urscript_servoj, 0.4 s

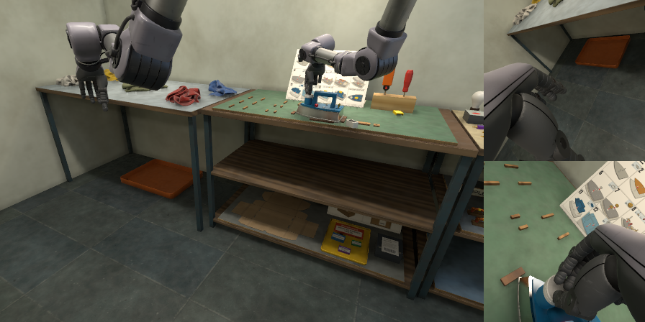R joints 18 13 79 -6 -66 32, 571 -416 902, -1 1 -100, 85 -52 -1, 5, tips 13 32 123, 21 53 122, 5 52 122, -11 40 63, -27 38 58. L joints 21 21 80 23 -65 -4, 593 424 930, 0 0 -100, -100 0 0, 96, tips 15 12 123, 26 -105 124, 5 -106 125, -16 -106 122, -40 -102 103. Torso joints 556. Base. Camera -384 433 1141, 80 -42 -43, -47 -88 1
servoj([0.3079, 0.2197, 1.3875, -0.1038, -1.1473, 0.5616]) # right
rq_move(242) # right
set_thumb([0.013, 0.032, 0.123]) # right
set_index([0.021, 0.053, 0.122]) # right
set_middle([0.005, 0.052, 0.122]) # right
set_ring([-0.011, 0.040, 0.063]) # right
set_little([-0.027, 0.038, 0.058]) # right
servoj([0.3712, 0.3696, 1.3984, 0.3931, -1.1363, -0.0679]) # left
rq_move(0) # left
set_thumb([0.015, 0.012, 0.123]) # left
set_index([0.026, -0.105, 0.124]) # left
set_middle([0.005, -0.106, 0.125]) # left
set_ring([-0.016, -0.106, 0.122]) # left
set_little([-0.040, -0.102, 0.103]) # left
set_torso([0.556])
set_base([0.000, 0.000, 0.0000])

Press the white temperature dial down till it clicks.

servoj([0.2854, 0.2099, 1.3578, -0.1261, -1.0931, 0.5779]) # right
rq_move(224) # right
set_thumb([0.016, 0.034, 0.125]) # right
set_index([0.022, 0.060, 0.126]) # right
set_middle([0.005, 0.060, 0.126]) # right
set_ring([-0.011, 0.040, 0.066]) # right
set_little([-0.027, 0.038, 0.059]) # right
servoj([0.3657, 0.3768, 1.4101, 0.3977, -1.1433, -0.0646]) # left
set_torso([0.555])
